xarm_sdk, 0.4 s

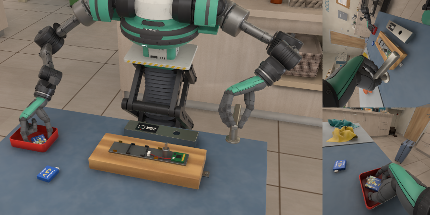R 554 -265 21, 32 38 -87, 76 -65 0, 37, tips 16 11 125, 15 82 125, 6 44 71, -10 40 62, -21 40 56. L 540 363 195, 49 0 -87, -2 100 0, 15, tips 15 -32 124, 21 -61 125, 4 -62 126, -12 -51 119, -28 -57 109. Base. Camera 1385 382 752, -82 -22 -53, -27 96 1
right.set_servo_cartesian([554.1, -264.7, 21.2, -179.8, -29.9, 49.4])
right.set_gripper_position(325)
right.move_thumb(15.9, 11.4, 124.7)
right.move_index(15.0, 82.1, 125.4)
right.move_middle(6.2, 44.2, 70.9)
right.move_ring(-9.8, 40.4, 62.0)
right.move_little(-21.4, 39.8, 55.6)
left.set_servo_cartesian([539.6, 363.4, 194.5, -179.7, 29.6, -178.9])
left.set_gripper_position(129)
left.move_thumb(14.8, -31.7, 124.4)
left.move_index(21.2, -60.9, 125.5)
left.move_middle(3.8, -61.5, 125.7)
left.move_ring(-12.2, -51.5, 119.5)
left.move_little(-27.8, -57.3, 109.0)
base.move(0.0, 0.0, 0.0)

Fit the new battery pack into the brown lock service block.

right.set_servo_cartesian([556.5, -263.4, 84.1, -179.6, -29.6, 50.2])
right.set_gripper_position(318)
right.move_thumb(15.8, 11.4, 124.7)
right.move_middle(6.1, 43.2, 74.0)
right.move_ring(-9.8, 40.3, 64.6)
right.move_little(-21.4, 38.8, 59.6)
left.set_servo_cartesian([539.5, 363.4, 195.1, -179.7, 29.6, -179.0])
left.set_gripper_position(0)
left.move_thumb(15.6, -53.7, 116.4)
left.move_index(20.3, -46.1, 120.1)
left.move_middle(4.5, -51.6, 121.3)
left.move_ring(-12.2, -51.8, 119.7)
left.move_little(-27.8, -57.8, 109.0)
base.move(0.0, -0.1, 0.0)
